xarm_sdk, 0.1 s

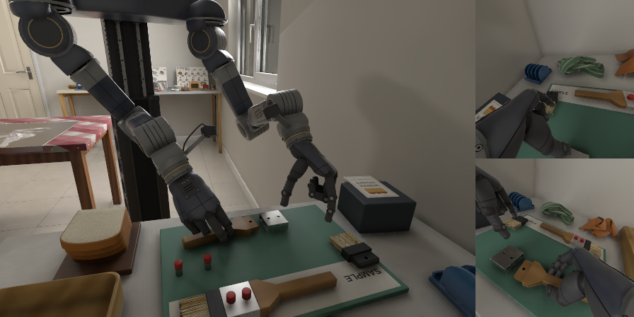R 505 22 27, 4 40 -91, 99 -10 0, 17, tips 15 30 124, 24 62 125, 6 62 124, -10 42 56, -22 42 51. L 594 171 78, 14 -37 -92, -93 -36 0, 54, tips 15 1 125, 15 -93 126, 6 -43 74, -10 -40 65, -21 -40 58. Base. Camera 909 -197 355, -79 50 -35, 53 85 1
right.set_servo_cartesian([505.0, 22.1, 27.4, -179.9, -24.0, 84.0])
right.set_gripper_position(149)
right.move_thumb(15.2, 30.1, 123.9)
right.move_index(23.7, 61.7, 125.1)
right.move_middle(6.5, 62.0, 124.5)
right.move_ring(-10.4, 42.1, 56.0)
right.move_little(-22.1, 41.6, 50.7)
left.set_servo_cartesian([593.7, 171.4, 77.6, 179.9, -23.0, -68.6])
left.set_gripper_position(479)
left.move_thumb(14.9, 0.7, 124.6)
left.move_index(15.3, -93.4, 125.6)
left.move_middle(6.1, -43.4, 73.8)
left.move_ring(-9.7, -40.1, 64.7)
left.move_little(-21.4, -39.6, 58.4)
base.move(0.0, 0.0, 0.0)

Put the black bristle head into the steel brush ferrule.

right.set_servo_cartesian([504.8, 22.4, 25.9, -179.7, -24.0, 83.9])
right.set_gripper_position(17)
right.move_thumb(17.2, 48.1, 118.2)
right.move_index(22.1, 53.0, 122.3)
right.move_middle(6.2, 54.5, 121.7)
right.move_ring(-10.6, 42.3, 55.8)
right.move_little(-21.7, 41.5, 50.6)
left.set_servo_cartesian([627.9, 184.6, 76.1, 180.1, -23.8, -49.2])
left.set_gripper_position(480)
left.move_thumb(14.7, 0.7, 124.6)
left.move_index(15.4, -93.5, 125.6)
left.move_middle(6.1, -43.7, 73.2)
left.move_ring(-9.7, -40.1, 65.5)
left.move_little(-20.8, -39.7, 58.8)
base.move(-0.1, 0.0, 0.0)
